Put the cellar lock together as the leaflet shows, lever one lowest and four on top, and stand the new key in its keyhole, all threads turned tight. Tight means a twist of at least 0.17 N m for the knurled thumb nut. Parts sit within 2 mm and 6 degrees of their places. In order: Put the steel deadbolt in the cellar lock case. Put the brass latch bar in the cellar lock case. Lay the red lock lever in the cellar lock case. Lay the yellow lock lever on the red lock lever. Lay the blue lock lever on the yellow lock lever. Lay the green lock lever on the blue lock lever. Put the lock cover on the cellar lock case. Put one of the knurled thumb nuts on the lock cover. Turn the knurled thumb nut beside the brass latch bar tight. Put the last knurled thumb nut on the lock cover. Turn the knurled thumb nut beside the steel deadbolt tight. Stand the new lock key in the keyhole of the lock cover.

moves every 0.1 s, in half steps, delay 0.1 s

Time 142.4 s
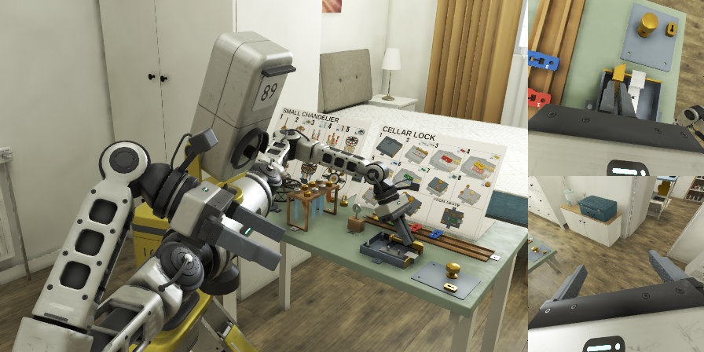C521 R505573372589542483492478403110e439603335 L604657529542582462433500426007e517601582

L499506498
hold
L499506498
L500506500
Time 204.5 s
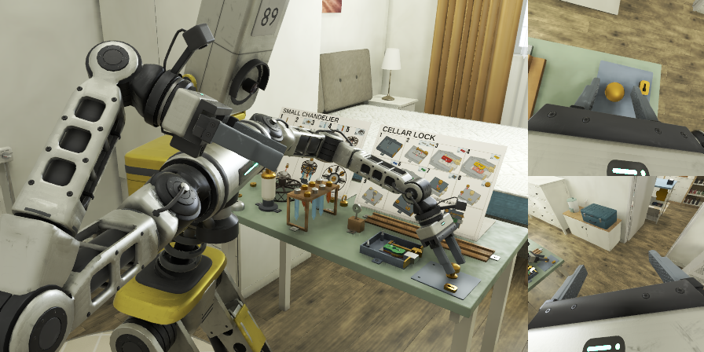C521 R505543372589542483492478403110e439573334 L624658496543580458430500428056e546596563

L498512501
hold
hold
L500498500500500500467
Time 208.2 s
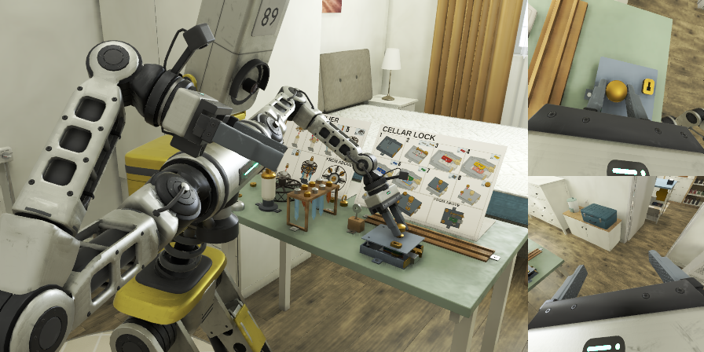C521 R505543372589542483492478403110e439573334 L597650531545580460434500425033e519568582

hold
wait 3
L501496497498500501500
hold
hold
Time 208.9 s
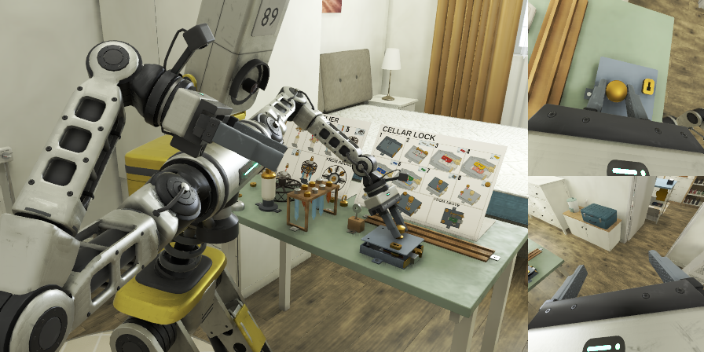C521 R505543372589542483492478403110e439573334 L597651531545580460434500425033e519569582

hold
L500500500
L499504498
L497508499
L498508501
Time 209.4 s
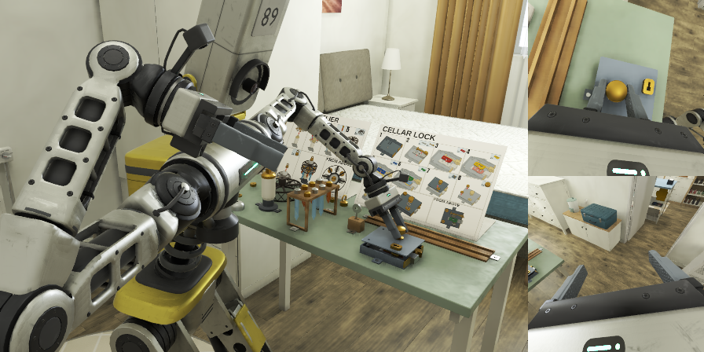C521 R505543372589542483492478403110e439573334 L598652530545580460434500425033e519569582

L498508501
L498510501
L498510501
L500508500
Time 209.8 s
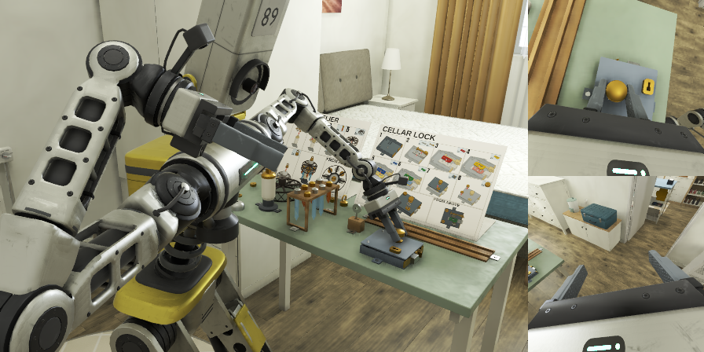C521 R505543372589542483492478403110e439573334 L597654531545580460434500425033e520570582

L499506498
hold
hold
hold
hold
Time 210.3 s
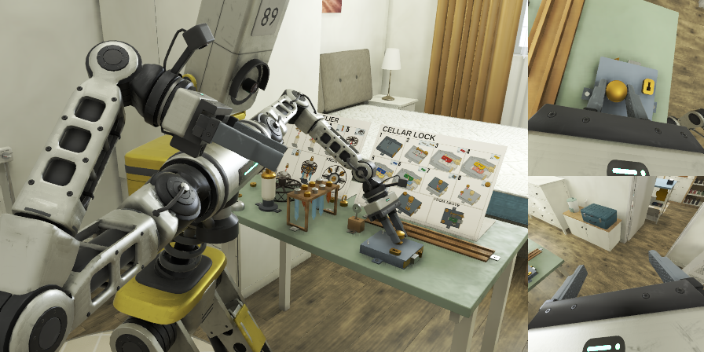C521 R505543372589542483492478403110e439573334 L597655531545580460434500425033e521571581

hold
L500502500500500500515
hold
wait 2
L500490500
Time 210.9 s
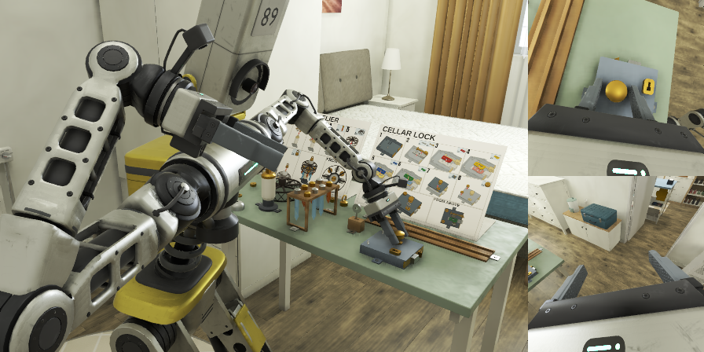C521 R505543372589542483492478403110e439573334 L597656530545580460434500425048e521571581

L500470500
L498446501
L499424503
L496416524500494500492
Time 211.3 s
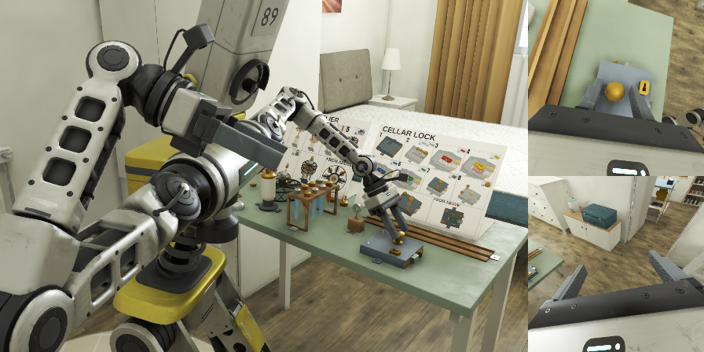C521 R505543372589542483492478403110e439573334 L597649531545580460434500425048e518568582

L490426559500486500500e444460505
L487452590499478498500
L484490608498474497500
L480516616499472498500
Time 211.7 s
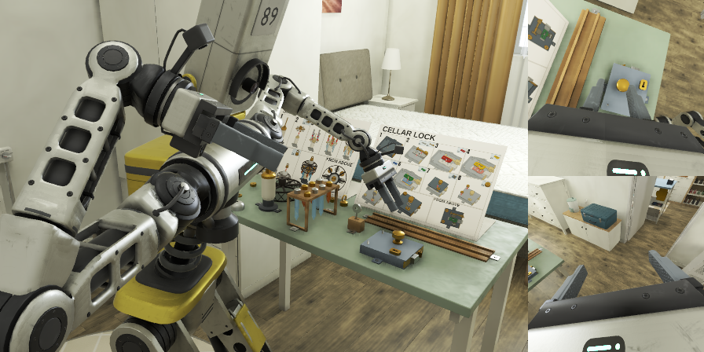C521 R505543372589542483492478403110e440573334 L595634543549580465442500418040e507559583

L476522618501470502500
L470524619504468507500
L465524618506468513500
L458524615506468520500
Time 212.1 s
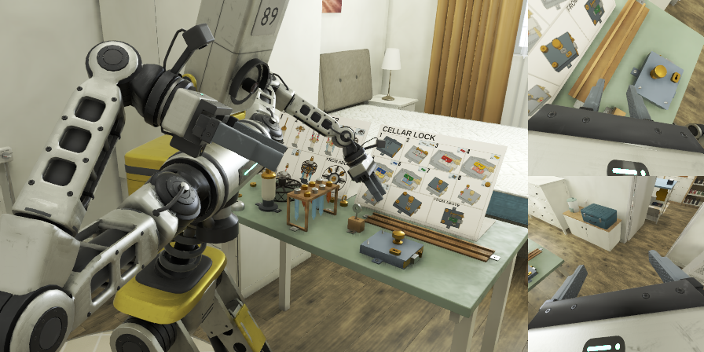C521 R505543372589542483492478403110e440573334 L590638569555580477462500407040e498556583

L450524614507468529500
L442524612508470538500
L438524610507468543500e527496497
L436526604505468544500e533508500
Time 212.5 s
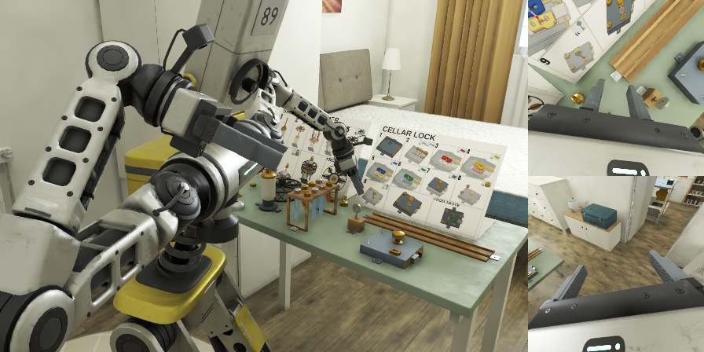C521 R505543372589542483492478403110e440573334 L579643594540591493485499401040e499553582

L435526597503470546500
L445530581500476540500
L460538559498482530500
L475540535499488517500
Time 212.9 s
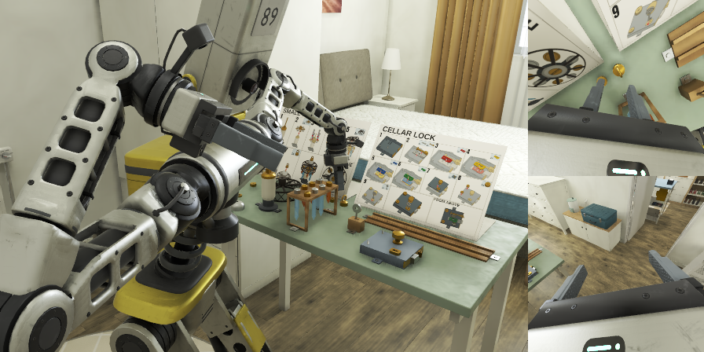C521 R505543372589542483492478403110e439573334 L565649615509600500508500400040e508557582

L488532515501494509500
L496520505
hold
hold
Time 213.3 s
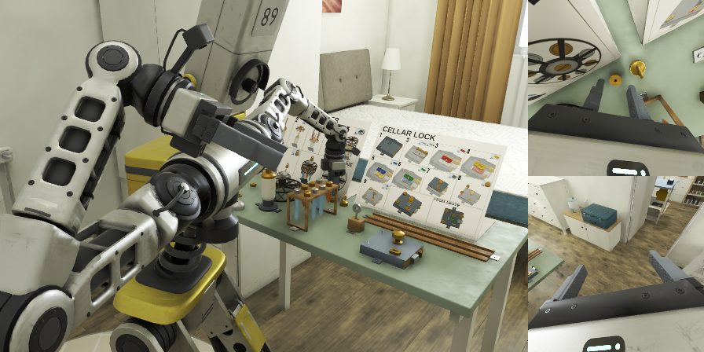C521 R505543372589542483492478403110e439573334 L562656620500600500514500401040e513563583

hold
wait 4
L500502500
hold
hold
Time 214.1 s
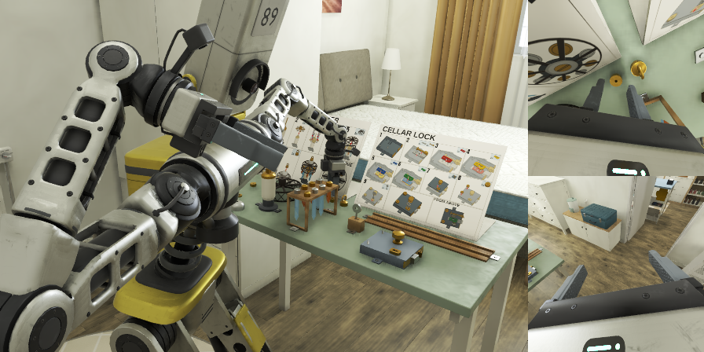C521 R505543372589542483492478403110e439573334 L562656620500600500514500401040e513563583

hold
L501520502
L501540502
L500540500
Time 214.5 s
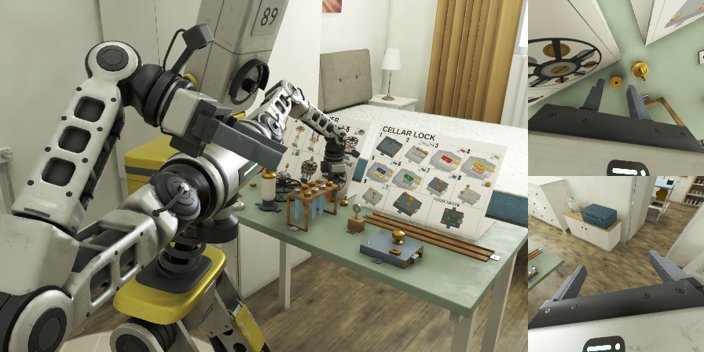C521 R505543372589542483492478403110e439573334 L562661621500600500514500401040e515566583

L498528501
L498514501
hold
hold
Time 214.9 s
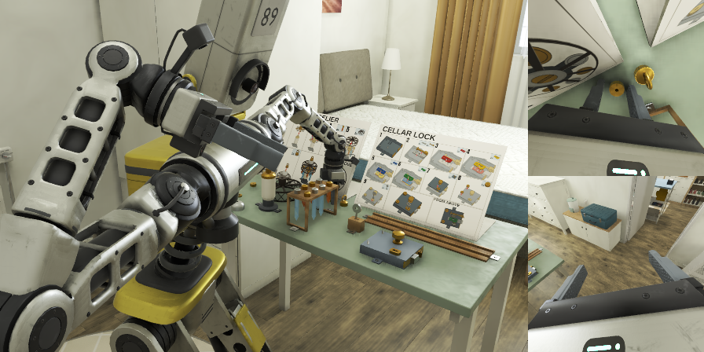C521 R505543372589542483492478403110e439573334 L562665621500600500514500401040e517568582

hold
L500500500500500500474
hold
hold
hold
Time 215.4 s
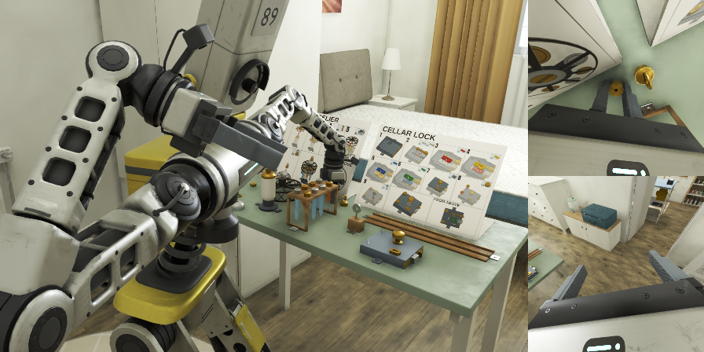C521 R505543372589542483492478403110e439573334 L562665621500600500514500401024e517568582

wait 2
L502476499
L506450494500494500500
L519432471500476500500
L538430442498454501500
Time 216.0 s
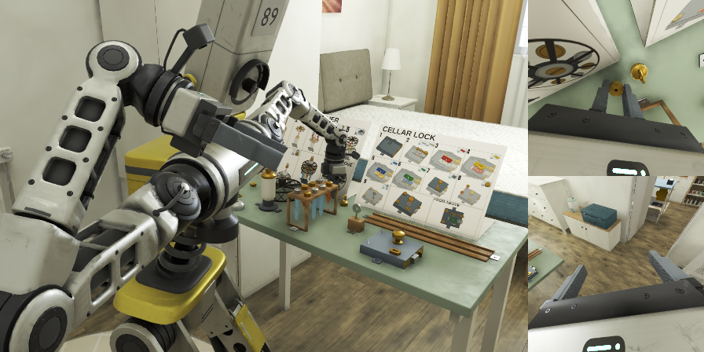C521 R505543372589542483492478403110e439573334 L563657619501600501518500402024e515565583

L553440420500438500500
L560456406500426500500e502484496
L561470399500420500500
L558476395499418498500
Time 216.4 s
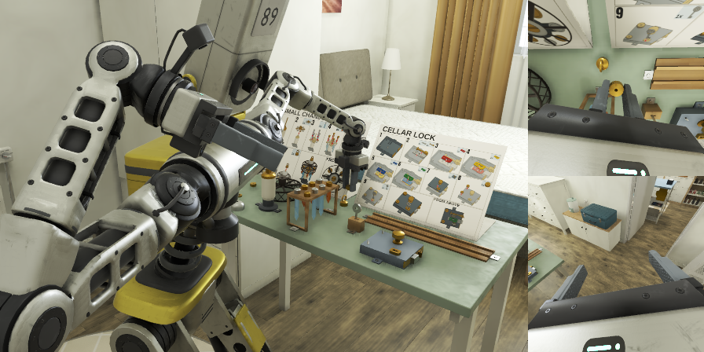C521 R505543372589542483492478403110e439573334 L575645601500600501563501422024e513557582

L550486389499416498500
L543494386498414501500
L534504383498412501500
L525512381499414498500
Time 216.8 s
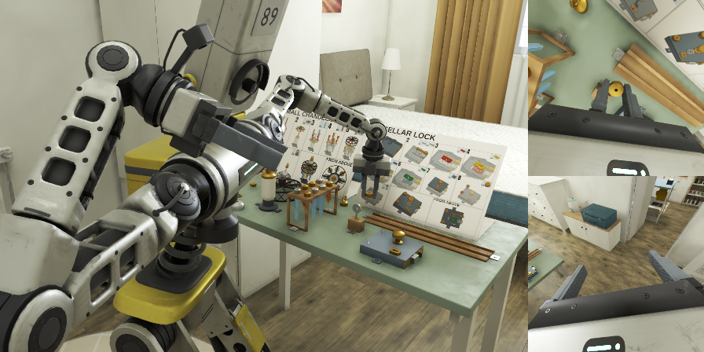C521 R505543372589542483492478403110e439573334 L585643576500600501597501475024e518560581

L519518385499418498500
L516522392497422499500
L512528411498436501500
L509530432500452500500
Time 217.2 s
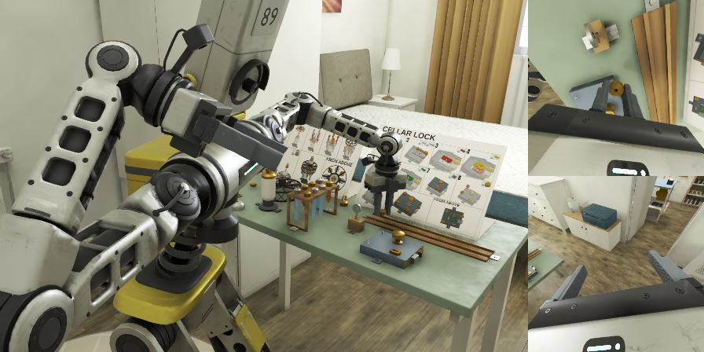C521 R505543372589542483492478403110e439573334 L589647551500600500594500534024e525572580

L504528459499472498500
L502522482499488498500
L501514494
hold
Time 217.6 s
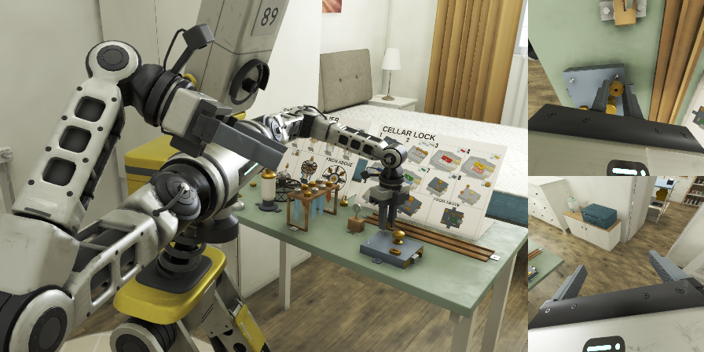C521 R505543372589542483492478403110e439573334 L590653544500600500586500551024e528582578

L498500501
hold
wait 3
L498500501
L496502505
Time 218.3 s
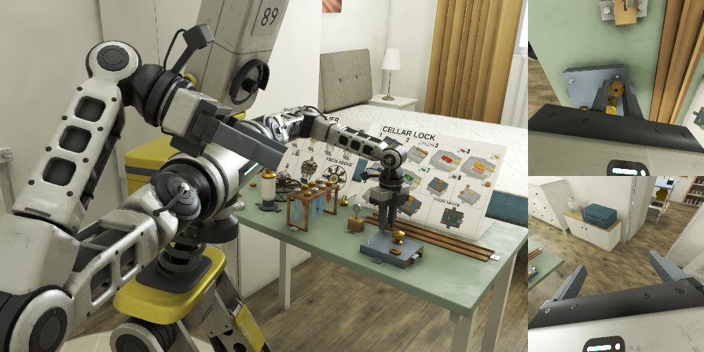C521 R505543372589542483492478403110e439573334 L590653544500600500586500550024e528582578

L494504509501498502500
L494504509
L495504508500500500500
L499504503
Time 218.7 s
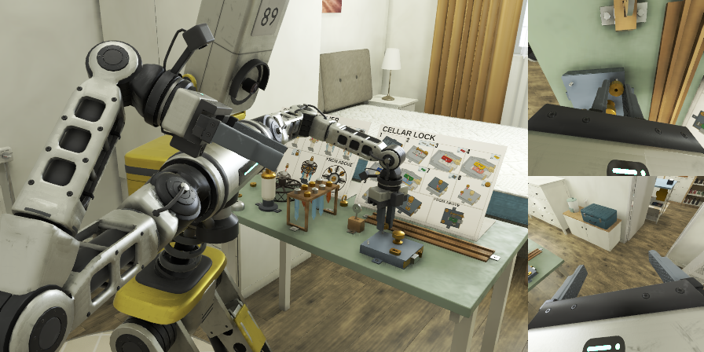C521 R505543372589542483492478403110e439573334 L589654545500600500586500551024e528581578

L500506500
L500508500
L500510500
L500510500
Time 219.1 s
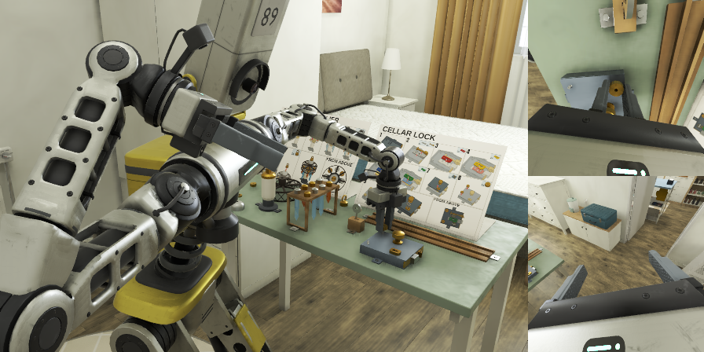C521 R505543372589542483492478403110e439573334 L589655546500600500586500551024e528580579

L500510500
L500510500
L500508500
hold
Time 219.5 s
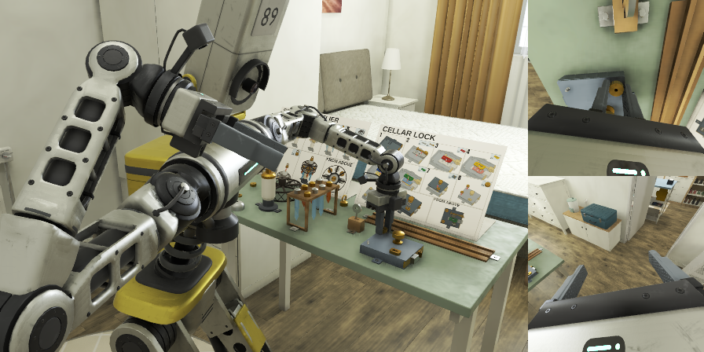C521 R505543372589542483492478403110e439573334 L589657546500600500586500551024e528581578

hold
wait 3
L500504500500550500500
L502502499500600500500
L502502499500616500500
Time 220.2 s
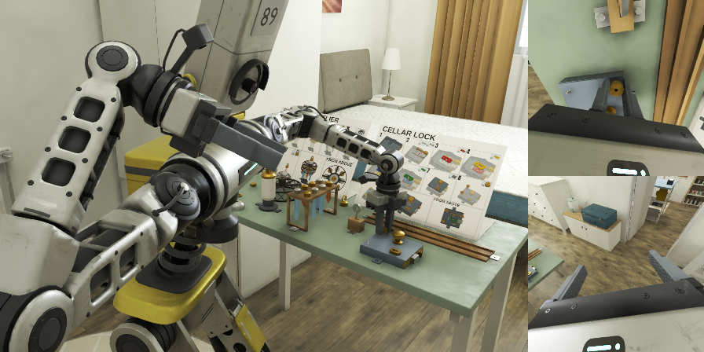C521 R505543372589542483492478403110e439573334 L589657546500600500593500537024e528581578

L502502499500618500500
L503502501500618500500
L504502499500618500500
L504502499500618500500
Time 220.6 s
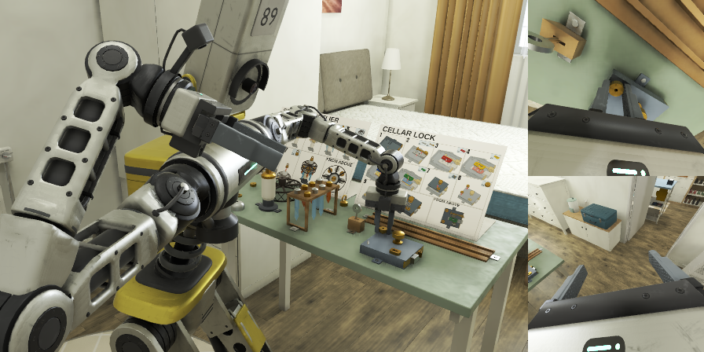C521 R505543372589542483492478403110e439573334 L588657546500600500582500442024e528581578

L504502499500618500500
L505502497499618498500
L505502497499620498500
L505502497499620498500
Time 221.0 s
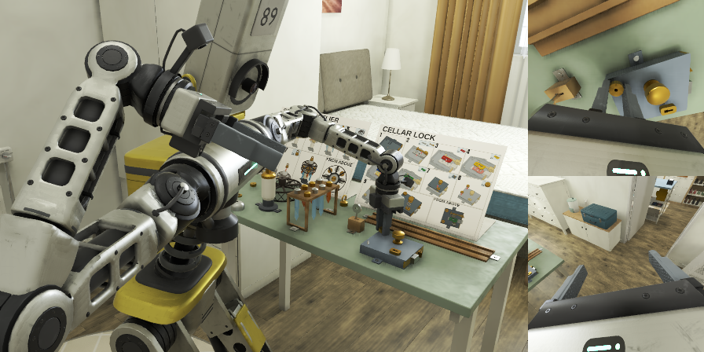C521 R505543372589542483492478403110e439573334 L588657546500600501517501402024e528581578

L505502497497618499500
L506502494498618501500
L506502494499618498500
L505502492497618499500
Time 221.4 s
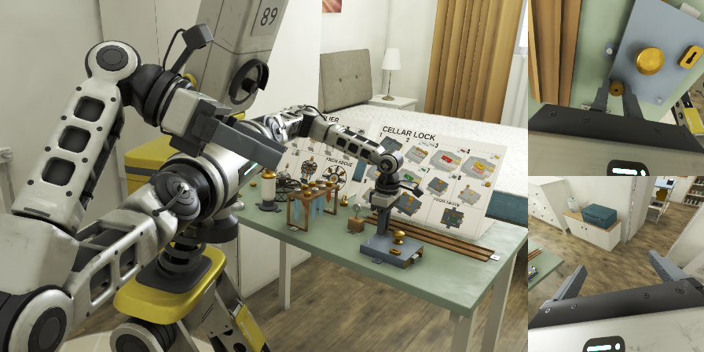C521 R505543372589542483492478403110e439573334 L588657546499600501434500425024e528581578

L503502493497620499500
L503502493497620499500
L503502493497618499500
L502502492497618499500
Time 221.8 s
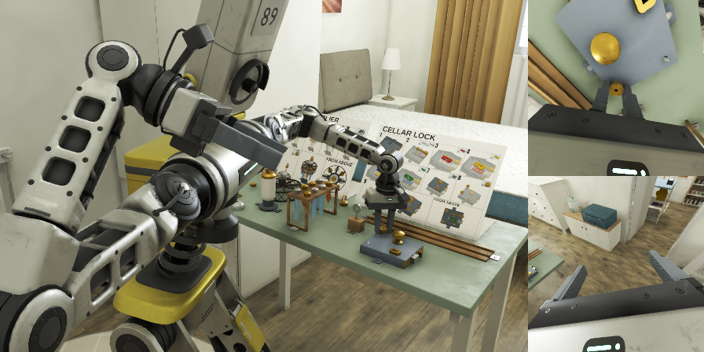C521 R505543372589542483492478403110e439573334 L589657546500600501400500505024e528581578

L500502493498620501500
L500502493498620501500
L501502494498618501500
L499502496498618501500
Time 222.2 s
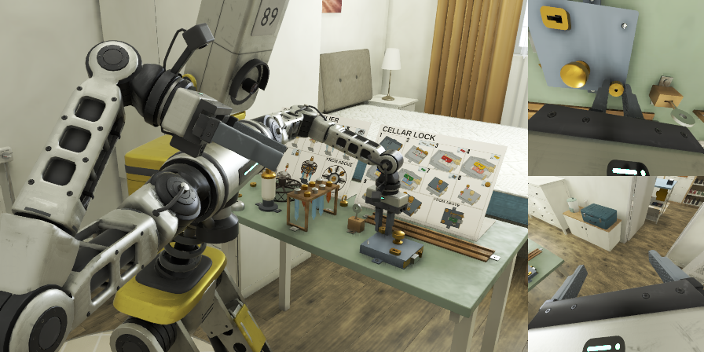C521 R505543372589542483492478403110e439573334 L589657546501600501442500581024e528581578

L499502496498610501510
L499502496499570503500
hold
L500500500500504500500
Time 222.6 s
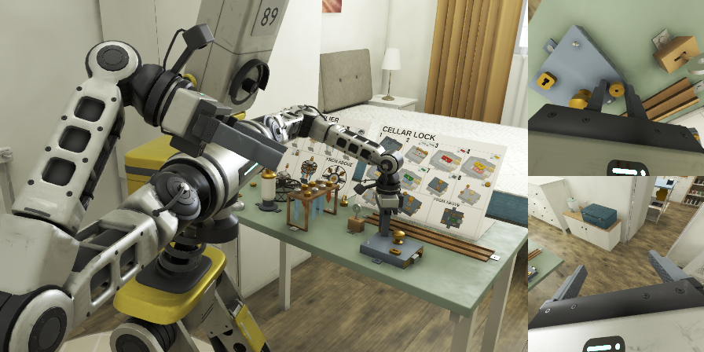C521 R505543372589542483492478403110e439573334 L589657545500600500512500599034e528582578

L500500500500492500500
L500498500500450500500
L502496499500406500500
L500496500500388500500
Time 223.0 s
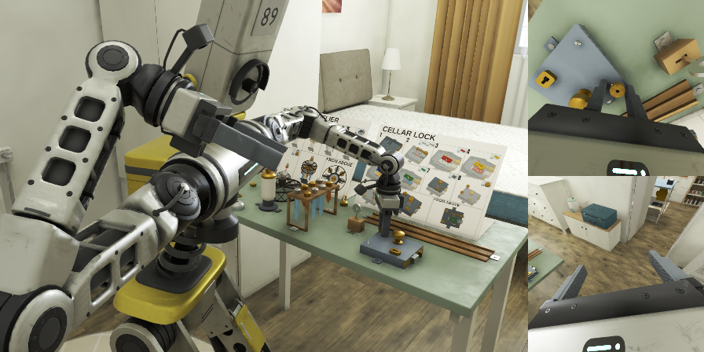C521 R505543372589542483492478403110e439573334 L589657545500600500497500600034e528582578

L500500500500384500500
L500500500500382500500
L500500500500382500500
L500500500500382500500
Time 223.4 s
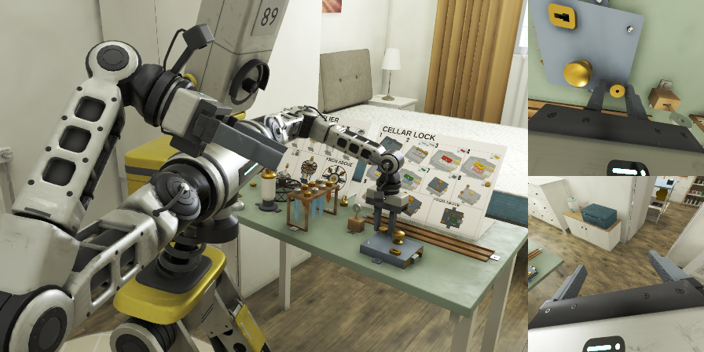C521 R505543372589542483492478403110e439573334 L589657545500600500421500562034e528582578

L500500500500384500500
L500500500500384500500
L500500500500382500500
L500500500502382499500
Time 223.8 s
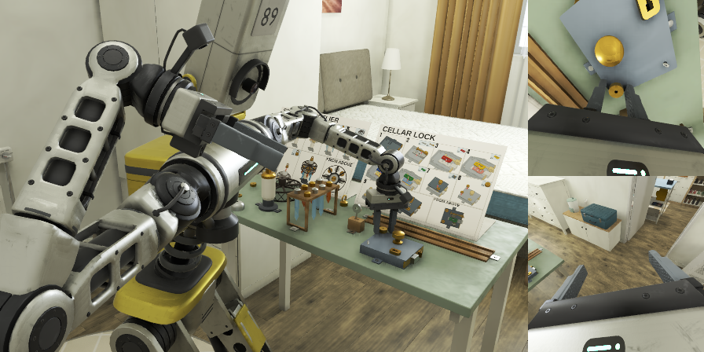C521 R505543372589542483492478403110e439573334 L589657545500600500403500477034e528582578

L500500500502384499500
L500500500500384500500
L501500502500384500500
L500500500500382500500
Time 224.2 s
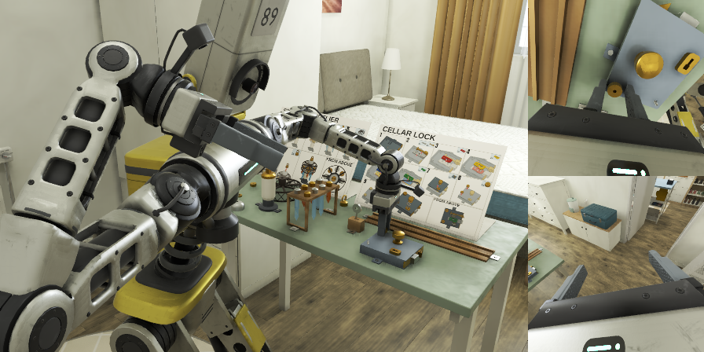C521 R505543372589542483492478403110e439573334 L589657545500600500457500410034e528582578

L500500500500382500500
L500500500500384500500
L500500500500384500500
L500500500500382500500
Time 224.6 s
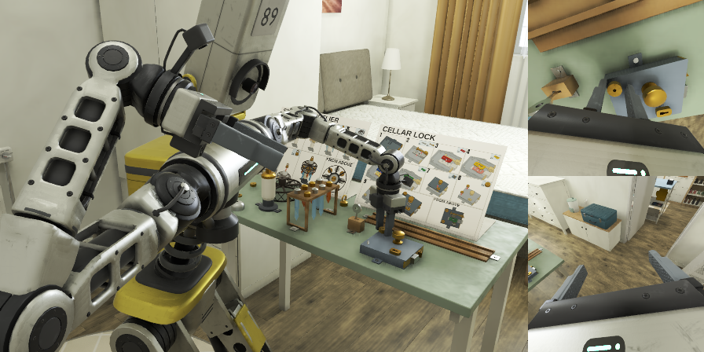C521 R505543372589542483492478403110e439573334 L589657545500600500544500410034e528582578

L500500500500382500500
L500500500500384500500
L500500500500384500500
L500500500500384500500
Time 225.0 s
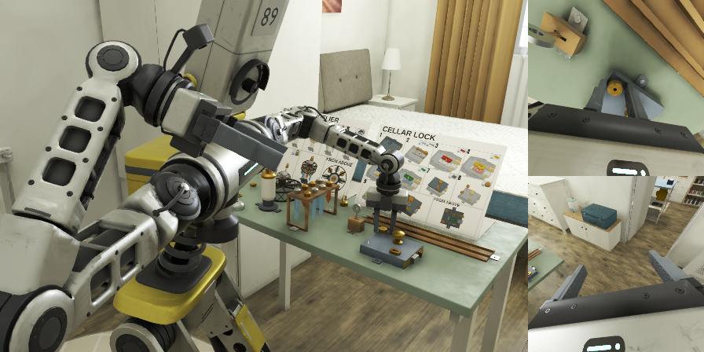C521 R505543372589542483492478403110e439573334 L589657545500600500598500479034e528582578

L500500500500392500480
L500500500500432500500
L500500500500476500500
hold
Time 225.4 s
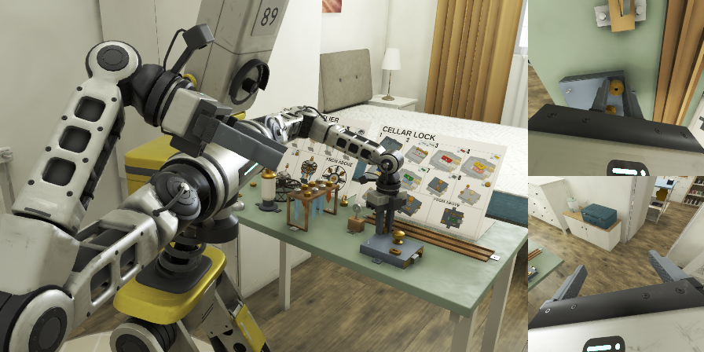C521 R505543372589542483492478403110e439573334 L589657545500600500587500550024e528582578

L500500500500508500500
L500500500500550500500
L500500500500596500500
L500500500500614500500
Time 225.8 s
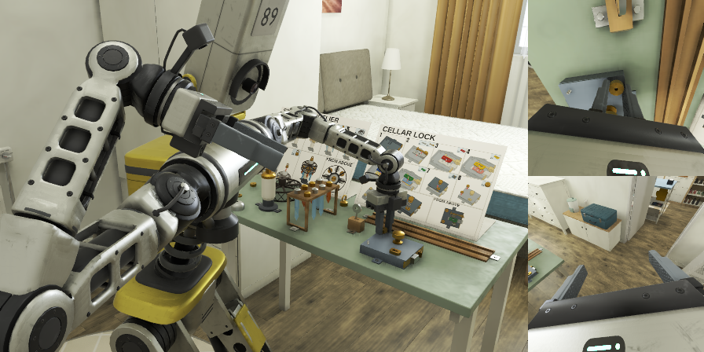C521 R505543372589542483492478403110e439573334 L589657545500600500593500536024e528582578

L503500501500616500500
L503500501500616500500
L503500501500616500500
L504500499499618498500
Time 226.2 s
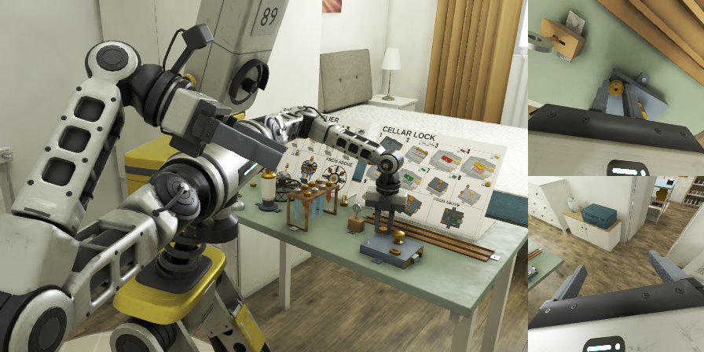C521 R505543372589542483492478403110e439573334 L588657545499600500587501451024e528582578

L504500499499618498500
L506500498499618498500
L506500498499618498500
L508502497499616498500
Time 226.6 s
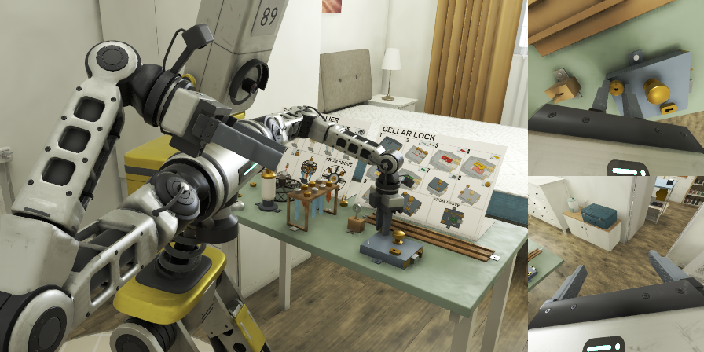C521 R505543372589542483492478403110e439573334 L588657546499600501516501401024e528582578

L507502496498616497500
L507502496496618498500
L506502494497618499500
L506502494497616499500
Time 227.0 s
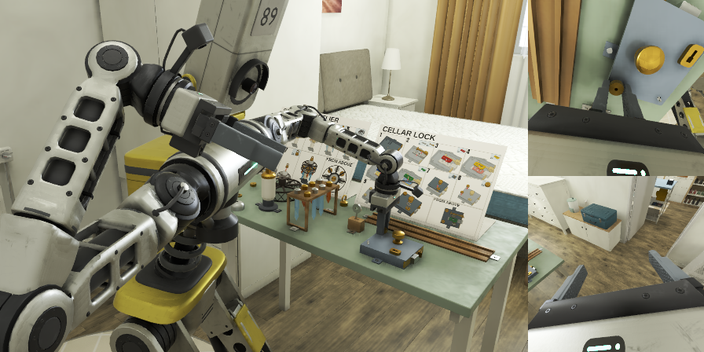C521 R505543372589542483492478403110e439573334 L588657546500600501433500426024e528581579

L505502492497618499500
L505502492497618499500
L505502492497618499500
L502502492498618501500
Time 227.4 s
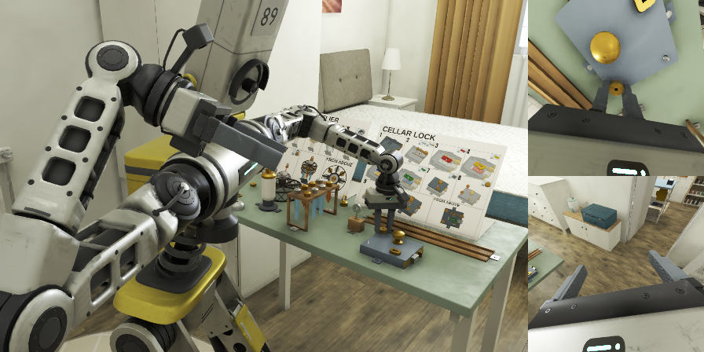C521 R505543372589542483492478403110e439573334 L589657546500600501400500506024e528581579

L502502492498616501500
L500502493498616501500
L500502493498618501500
L498502494498618501500
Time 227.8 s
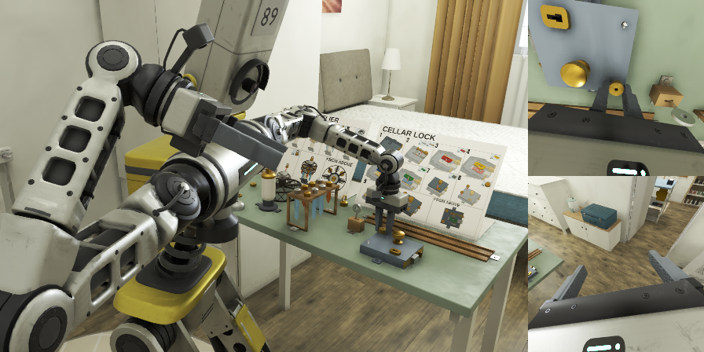C521 R505543372589542483492478403110e439573334 L589657546501600501442500581024e528581578

L498502494498610501500
L499502496499568503500
hold
L498502497498504501500
